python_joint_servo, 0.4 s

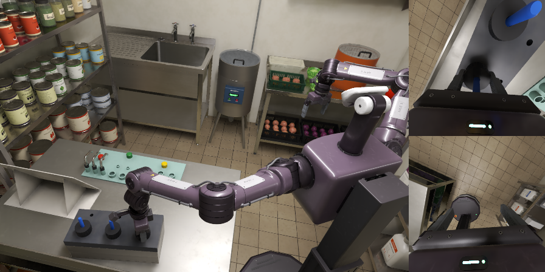R joints -35 144 46 99 -79 40 139, 484 -241 354, 0 0 -100, 0 -100 0, 110. L joints 53 115 -77 80 -72 18 149, 185 703 160, 0 0 -100, 100 -1 0, 55. Torso joints 750. Base. Camera -412 714 1109, 72 -29 -63, -32 -94 6
right.servo_j([-0.605, 2.506, 0.809, 1.726, -1.383, 0.705, 2.432])
right.gripper.move(0.110)
left.servo_j([0.930, 2.014, -1.344, 1.403, -1.251, 0.313, 2.608])
left.gripper.move(0.055)
torso.move(0.750)
base.move(0.000, 0.000, 0.000)

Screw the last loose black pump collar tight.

right.servo_j([-0.604, 2.505, 0.809, 1.727, -1.384, 0.705, 2.433])
left.servo_j([0.830, 2.031, -1.313, 1.421, -1.188, 0.361, 2.112])
left.gripper.move(0.050)
